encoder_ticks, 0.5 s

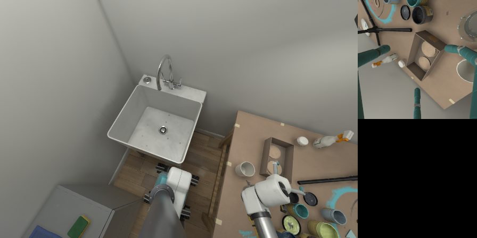R joints 123 7 -103 123 62 -65 -42, 530 242 1021, 57 36 -74, -82 28 -50, 130, tips 0 -71 199, 62 35 199, -62 35 199. Torso joints 260. Base. Head 109 64. Camera 61 56 1762, -14 41 -90, 95 32 0
3453,2132,873,3448,2752,1303,1569,130,0,-71,199,62,35,199,-62,35,199,260,0,0,2048,3283,2781

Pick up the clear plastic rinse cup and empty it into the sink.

3341,2321,716,3538,2333,1516,1325,130,0,-71,199,62,36,199,-62,36,199,260,0,0,2048,3283,2781
